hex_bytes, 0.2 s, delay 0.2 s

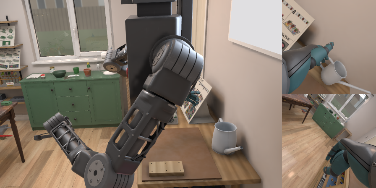R -348 576 864, 8 99 12, -21 -10 97, 21, tips 15 29 124, 21 65 125, 4 65 125, -12 65 122. L 286 544 1234, 44 36 -82, -82 -22 -54, 0, tips 65 -96 80, 23 -80 105, 5 -84 111, -14 -79 106. Base. Camera 1688, -2 36 93, 100 4 0

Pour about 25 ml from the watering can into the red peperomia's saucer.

done
